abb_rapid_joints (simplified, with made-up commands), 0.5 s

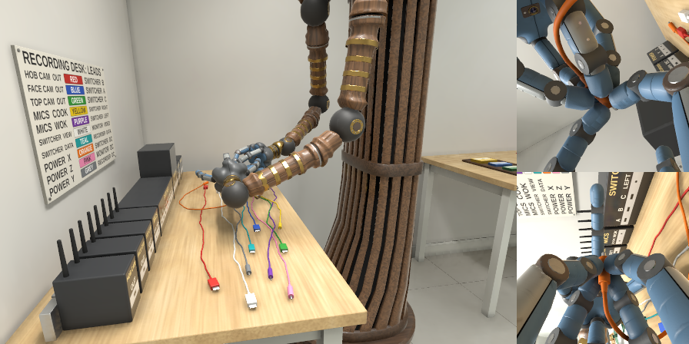R joints -61 -31 11 103 -109 -20 -15, 480 14 160, 84 52 -16, -47 55 -69, 8, tips 0 -13 179, 16 0 180, 1 15 180, -13 0 179. L joints -28 2 37 68 89 -99 -102, 505 18 165, 1 -100 7, -14 -7 -99, 6, tips 0 23 163, 116 0 177, 0 -3 163, -115 0 177. Torso joints 599. Base. Camera 556 1164 436, -14 -96 -25, -99 15 -3
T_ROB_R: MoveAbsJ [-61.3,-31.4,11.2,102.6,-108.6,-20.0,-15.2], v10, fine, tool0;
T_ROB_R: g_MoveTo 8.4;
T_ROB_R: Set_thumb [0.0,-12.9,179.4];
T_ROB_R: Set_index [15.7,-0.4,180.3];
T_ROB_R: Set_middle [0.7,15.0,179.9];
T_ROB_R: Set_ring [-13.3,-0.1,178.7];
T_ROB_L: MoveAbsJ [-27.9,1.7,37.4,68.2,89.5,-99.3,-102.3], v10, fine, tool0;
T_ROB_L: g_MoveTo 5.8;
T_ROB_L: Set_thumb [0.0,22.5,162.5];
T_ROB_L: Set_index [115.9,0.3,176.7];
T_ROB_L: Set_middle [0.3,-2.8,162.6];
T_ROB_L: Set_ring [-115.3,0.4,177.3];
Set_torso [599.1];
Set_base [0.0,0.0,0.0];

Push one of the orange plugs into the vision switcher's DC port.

T_ROB_R: MoveAbsJ [-61.6,-31.3,11.3,102.6,-108.8,-19.9,-15.0], v10, fine, tool0;
T_ROB_R: g_MoveTo 0.0;
T_ROB_R: Set_thumb [0.0,-0.7,172.6];
T_ROB_R: Set_index [-2.8,-0.4,169.8];
T_ROB_R: Set_middle [0.3,-3.0,170.0];
T_ROB_R: Set_ring [1.0,0.0,170.1];
T_ROB_L: MoveAbsJ [-27.9,1.7,37.3,68.1,89.5,-99.2,-102.4], v10, fine, tool0;
T_ROB_L: g_MoveTo 13.9;
T_ROB_L: Set_thumb [0.0,26.9,162.1];
T_ROB_L: Set_index [116.2,0.3,176.7];
T_ROB_L: Set_middle [0.4,-7.7,161.8];
T_ROB_L: Set_ring [-115.8,0.4,176.8];
